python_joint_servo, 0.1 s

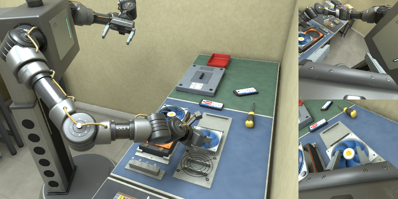R joints 46 41 -49 68 -37 -2 -129, 711 -304 41, 64 50 -59, 62 -79 0, 50. L joints 58 40 -34 133 -64 27 -84, 350 70 336, -28 -88 -38, -95 20 24, 110. Torso joints 756. Base. Camera 553 -1069 717, -5 84 -54, 100 2 -7
right.servo_j([0.807, 0.715, -0.857, 1.191, -0.653, -0.034, -2.255])
right.gripper.move(0.050)
left.servo_j([1.004, 0.704, -0.594, 2.317, -1.125, 0.475, -1.464])
left.gripper.move(0.110)
torso.move(0.756)
base.move(0.000, 0.000, 0.000)

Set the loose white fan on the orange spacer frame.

right.servo_j([0.809, 0.699, -0.865, 1.165, -0.642, -0.028, -2.269])
